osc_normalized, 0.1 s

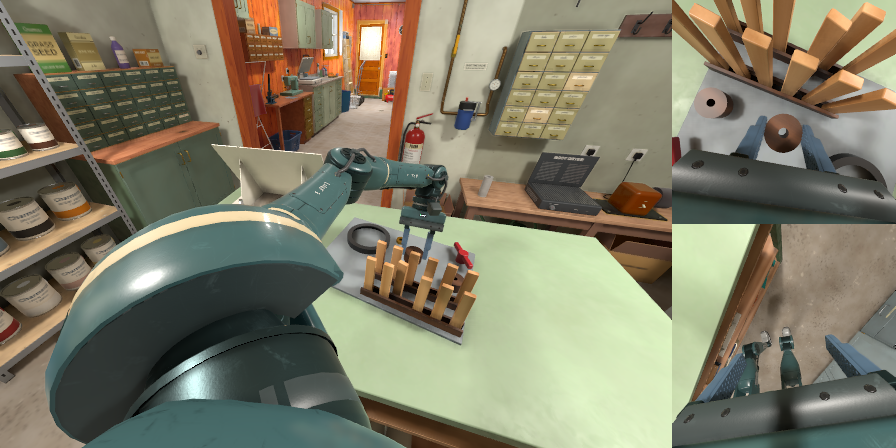R 379 -171 1079, 0 0 -100, 0 -100 0, 110. L 494 428 933, -32 -29 -90, -67 74 0, 47. Base. Head 63 35. Camera 70 78 1388, 37 72 -58, 89 -46 0

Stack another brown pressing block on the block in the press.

[0.000, 0.000, 0.000, 0.000, 0.000, 0.000, -1.00, -0.076, 0.112, 0.051, 0.002, 0.005, 0.152, 0.37, 0.000, 0.000, 0.000, 0.000, 0.000]
